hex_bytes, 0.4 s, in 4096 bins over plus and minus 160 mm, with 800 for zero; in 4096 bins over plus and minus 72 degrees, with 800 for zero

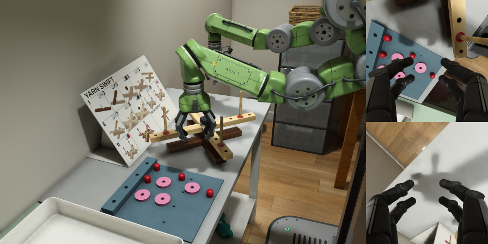R 118 593 1438, 0 100 0, 42 0 -91, 45, tips 19 -30 147, 18 30 147, -18 30 146, -18 -30 146. L 12 541 867, 1 100 0, 100 -1 5, 48, tips 19 32 147, 18 -32 147, -18 -32 147, -18 31 147. Base. Camera 703, -3 49 87, 100 5 0

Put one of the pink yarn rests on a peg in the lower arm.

8048087FA800800800A51800800800800800800800800800800800800581755AF97FD7FE6BE9EC800800800800800800800800800800800800800800800
